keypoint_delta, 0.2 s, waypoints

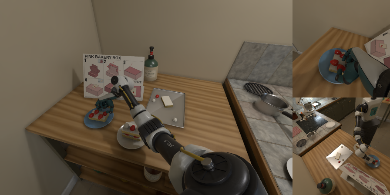R -233 545 512, -16 89 -42, -96 -4 28, 17, tips 17 24 106, 17 70 107, 6 44 74, -10 40 66, -21 39 60. Base. Head -45 37. Camera 1446, 2 64 77, 100 -3 0

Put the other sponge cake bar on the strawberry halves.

R500478501496500500504500498t499500500m500500500r500500500l500500500 B500500500 E500500
